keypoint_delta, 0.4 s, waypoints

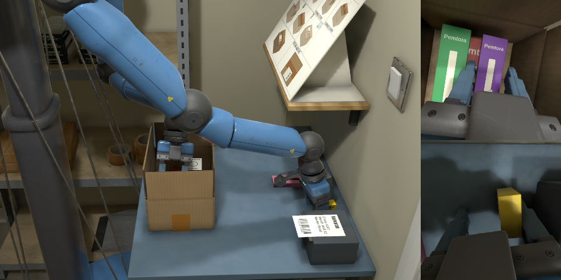R 301 815 950, 24 97 6, 24 0 -97, 73. L -100 744 956, -9 86 -50, -99 -11 -2, 47. Base. Camera 834, 0 53 85, 100 -1 0

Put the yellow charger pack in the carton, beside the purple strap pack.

R500500500509500461490500539 L505434506525509500526495504
